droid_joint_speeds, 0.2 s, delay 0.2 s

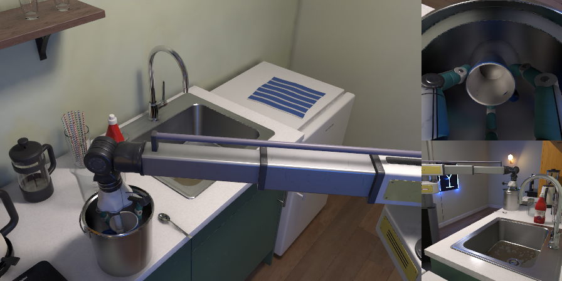R joints -80 230 252 -1 -96 -45, 210 881 123, 0 -11 -99, -57 81 -9, 72, tips 0 -45 146, 38 19 147, -39 21 146. Torso joints 798. Camera -567 734 973, 80 -9 -59, -9 -100 3

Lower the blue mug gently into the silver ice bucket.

[0.00, 0.003, 0.003, 0.00, -0.02, 0.00, 0.60, 0.000, 0.000, 0.000, 0.000, 0.000, 0.000, 0.000, 0.000, 0.000, -0.044]
